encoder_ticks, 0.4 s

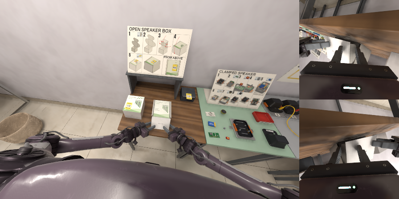R joints 10 47 -69 97 14 -4 53, 437 -70 38, 67 59 -46, -55 80 24, 46. L joints 19 47 -81 96 18 -3 58, 433 48 38, 64 -63 -44, 58 77 -27, 37. Torso joints 861. Base. Head 10 52. Camera 125 12 745, 61 10 -79, 17 -99 0
2165,2587,1261,3154,2210,1999,2649,46,2265,2579,1128,3135,2255,2011,2709,37,861,0,0,2048,2156,2639

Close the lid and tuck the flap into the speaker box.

2172,2585,1262,3147,2195,2001,2656,46,2275,2578,1127,3119,2237,2040,2715,36,860,0,0,2048,2156,2639
